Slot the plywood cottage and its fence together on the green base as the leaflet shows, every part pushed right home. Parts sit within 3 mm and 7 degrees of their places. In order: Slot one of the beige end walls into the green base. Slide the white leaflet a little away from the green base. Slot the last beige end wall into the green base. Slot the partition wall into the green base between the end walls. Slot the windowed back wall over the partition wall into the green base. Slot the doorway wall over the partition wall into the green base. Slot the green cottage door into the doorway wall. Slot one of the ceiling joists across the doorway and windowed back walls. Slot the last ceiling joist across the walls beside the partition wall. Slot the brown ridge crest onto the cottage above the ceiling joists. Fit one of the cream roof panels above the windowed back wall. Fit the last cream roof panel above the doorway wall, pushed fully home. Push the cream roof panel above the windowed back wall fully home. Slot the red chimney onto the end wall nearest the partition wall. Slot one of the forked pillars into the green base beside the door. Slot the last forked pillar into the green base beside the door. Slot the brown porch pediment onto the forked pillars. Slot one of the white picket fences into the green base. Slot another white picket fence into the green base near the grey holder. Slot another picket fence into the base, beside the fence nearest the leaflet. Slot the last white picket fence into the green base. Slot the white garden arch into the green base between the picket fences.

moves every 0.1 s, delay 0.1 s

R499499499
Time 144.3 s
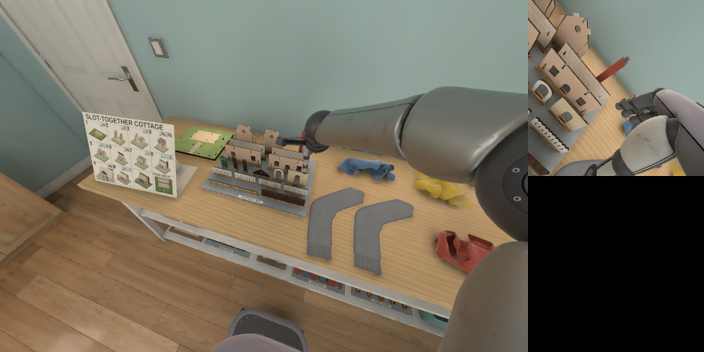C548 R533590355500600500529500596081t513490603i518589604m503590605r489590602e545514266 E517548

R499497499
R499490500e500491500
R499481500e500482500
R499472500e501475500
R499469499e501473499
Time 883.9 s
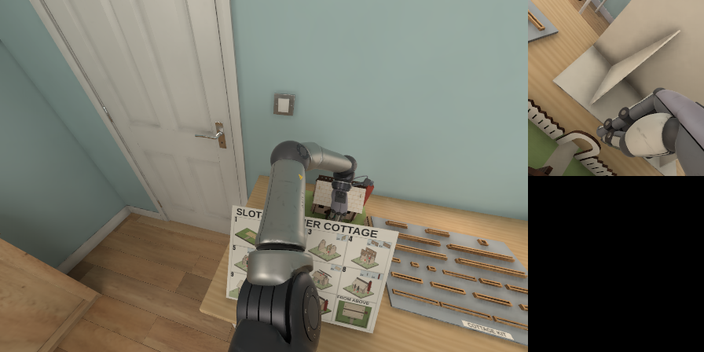C540 R565628347501600495466496406000t513540603i521540605m505541605r492535550e514555336 E425540

R485480502506522499500t500502499i499499499r500500501
R484481503506523499500t501508497i498497498m500496498
R484481503507523499500t501505498i499498499m500498499r500500499
R485481503507523499500t500501499i500501500m500500501r500500499e490487496
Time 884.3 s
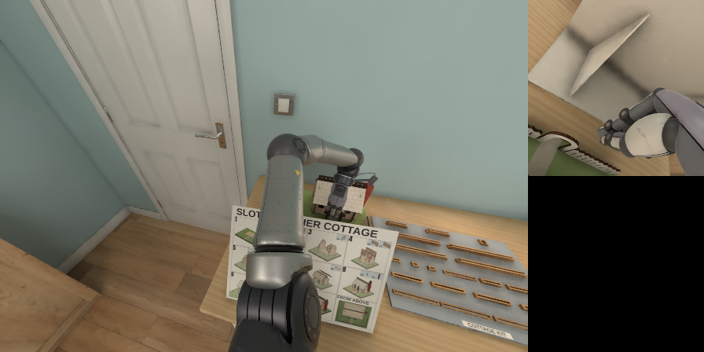C540 R561621349502600502445502417000t512538604i520540605m505541605r492535550e512550334 E425540

R487481503506522498500t500499500m499501501r500500501
R489481502506522497500t500500499i501501500r500499503
R492480502506522497500t500501499
R494479502506523497500t500502499
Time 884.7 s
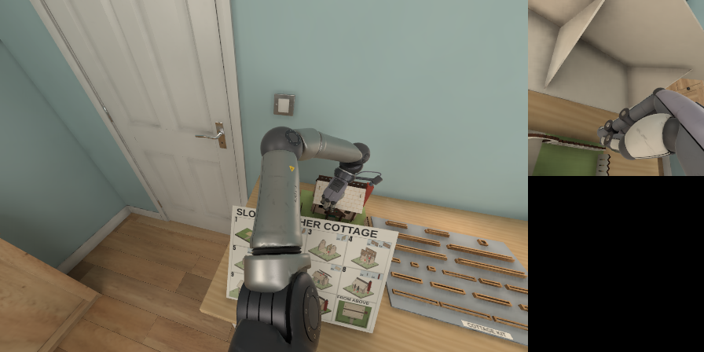C540 R557615350505599509425510435000t512537604i520540605m504542606r492535551e508545333 E425540

R497479502505523496500t500503499m500499499
R499479502505523496500r500501499
R501478502505522495500
R503477501505522495500m499500500
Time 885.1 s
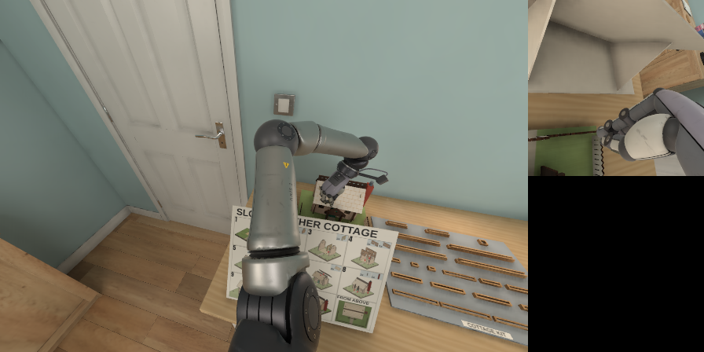C540 R556608351513598513411517458000t512538603i520540605m504542605r492534552e505540331 E425540

R506476501504522495500t499502499i501501500m499500500
R509476500504523495500m500500501
R512476501503523495500i501502501m501500500e497499499
R514476500503523494500
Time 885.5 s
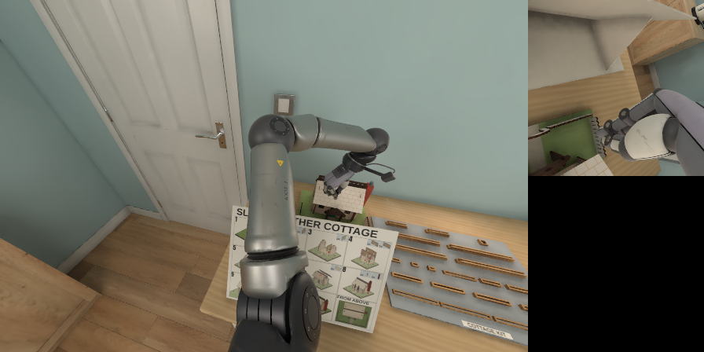C540 R558600352522597513404524484000t511538603i520540605m503542605r492535551e503537329 E425540

R516476500502522494500
R518476500502522494500t499501499
R521476500502522493500t499501499
R523477499502523493500m499500500
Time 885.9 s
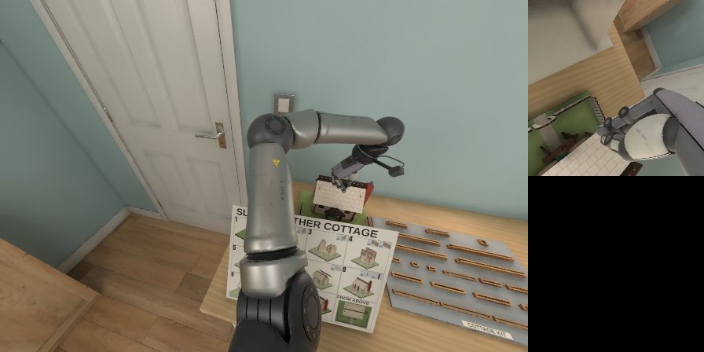C540 R564592352532594509405531511000t512538603i521542606m504543605r492535551e502537329 E425540

R525478499501523493500i500499500
R527479499501523493500
R528481499500522493500
R529484499500522493500
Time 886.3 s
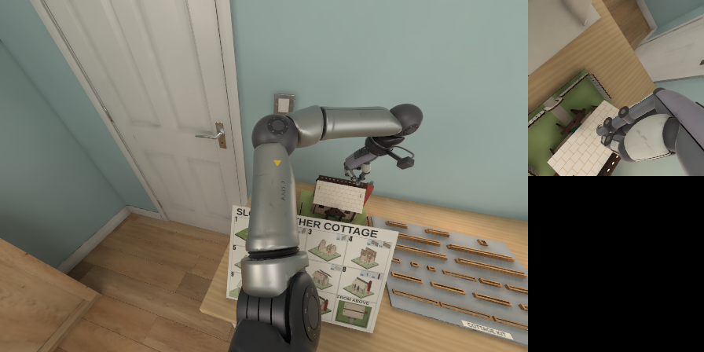C540 R573584352540591500415538537000t512538603i521541605m503543605r492535551e505538329 E425540

R528490498499522493500i499499500
R526496498499522494500
R520503499499519495500m501499500
R513509500499515496500
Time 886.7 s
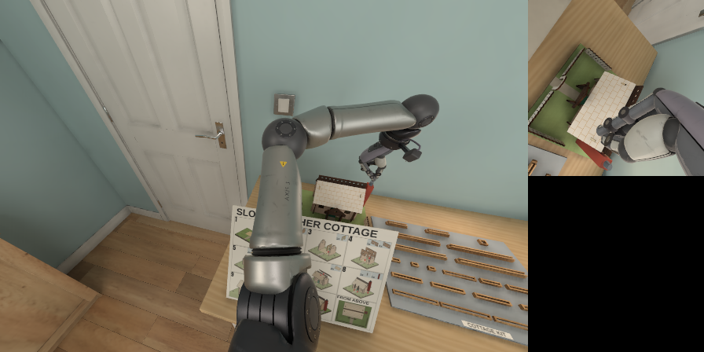C540 R583580351546588488431544557000t512538603i521541605m503543605r492535551e510540331 E425540

R506509499499510497500
R502505499
hold
R499500499500500499500
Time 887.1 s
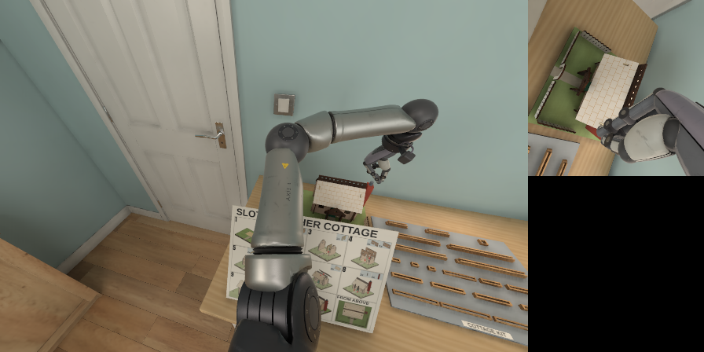C540 R587583351547586480441547566000t511538603i521541605m504543606r492535551e511543332 E425540

hold
hold
hold
R499495499t499500500m499500500
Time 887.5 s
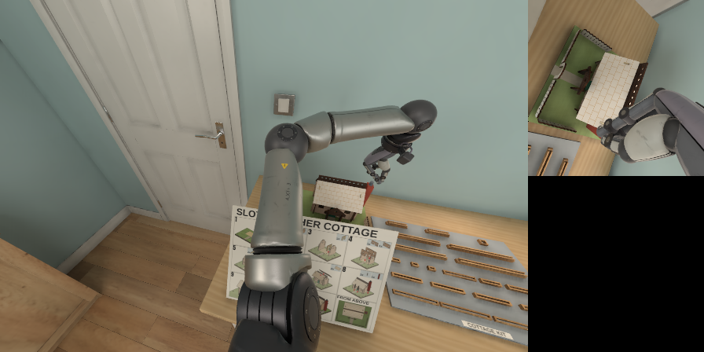C540 R587583351547586480441548566000t511538603i521541605m504543606r492535551e511543332 E425540

R499492499t499494501i501506501m500506501r500499501
R499489499t499484501i501513501m499514501r500499503
R498489499t500479501i500520500m500516501r500499504
R498489499i500516500m501515499
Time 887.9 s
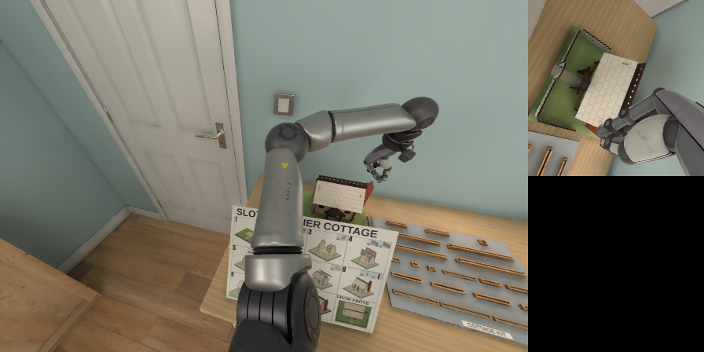C540 R587581351547586480441548566001t511533603i521544606m504548606r492534552e511543332 E425540

R499491499t501491500i499512499m501508499
R499494499i499504499
hold
R499498499
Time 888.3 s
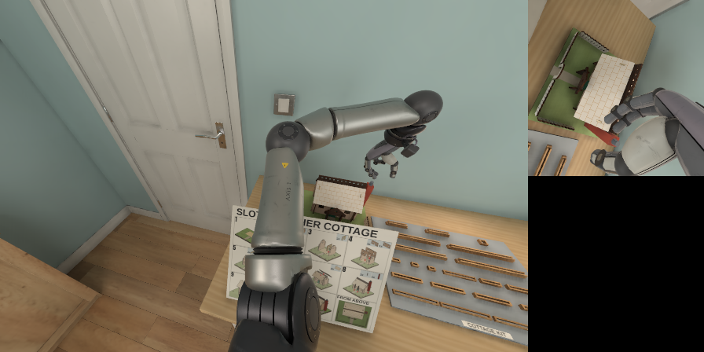C540 R587578351547586480441548566031t511517604i520561605m504561606r492534555e511542331 E425540

Rm501500500
Rt501501501m501499500
hold
hold
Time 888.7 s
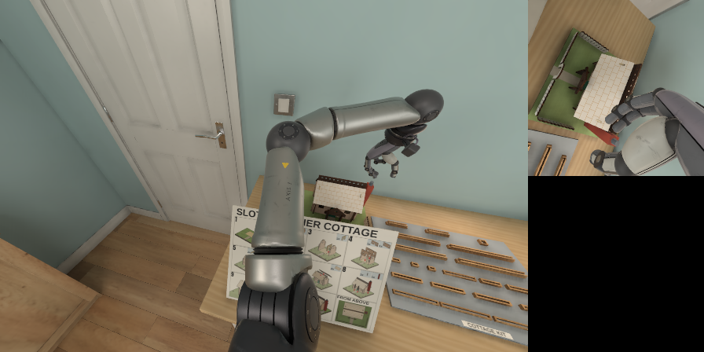C540 R587578351547586480441548566032t512517604i520560605m505562606r492534555e511542331 E425540

hold
hold
hold
hold
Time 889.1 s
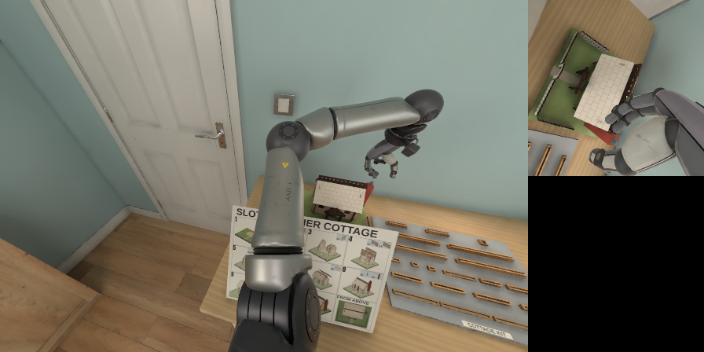C540 R587578351547586480441548566030t512518605i520560605m505561606r492534555e511542331 E425540

done
